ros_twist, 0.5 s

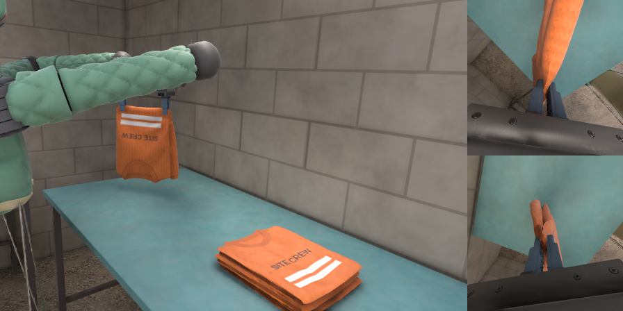R 752 132 1186, 0 0 -100, -79 -62 0, 8. L 626 296 1188, 0 0 -100, -79 -61 0, 8. Base. Camera -23 -1188 1343, 66 72 -22, 75 -66 6

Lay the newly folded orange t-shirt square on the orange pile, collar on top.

right_twist: {linear: {x: -0.058, y: -0.020, z: 0.000}, angular: {x: 0.01, y: 0.00, z: -0.65}}
right_gripper: {position: 0.006}
left_twist: {linear: {x: 0.060, y: 0.041, z: -0.001}, angular: {x: 0.00, y: 0.01, z: -0.65}}
left_gripper: {position: 0.006}
cmd_vel: {linear: {x: 0.000, y: 0.000}, angular: {z: 0.000}}
